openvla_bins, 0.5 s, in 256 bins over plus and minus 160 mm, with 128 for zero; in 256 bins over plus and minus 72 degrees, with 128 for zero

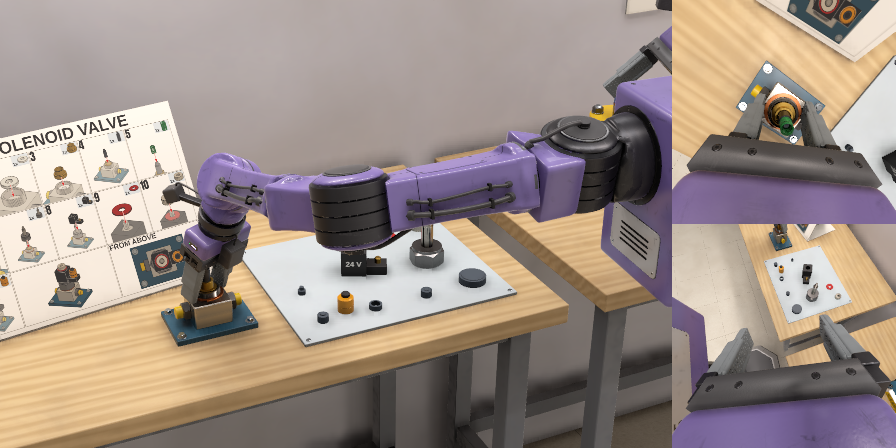R 431 -179 1652, -73 63 27, -19 -57 80, 94. L -203 94 1729, -25 73 63, 65 -36 67, 51. Base. Camera 1782, -2 -89 -46

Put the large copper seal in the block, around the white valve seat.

128 128 128 128 128 128 255 129 127 128 128 128 128 188 128 128 128
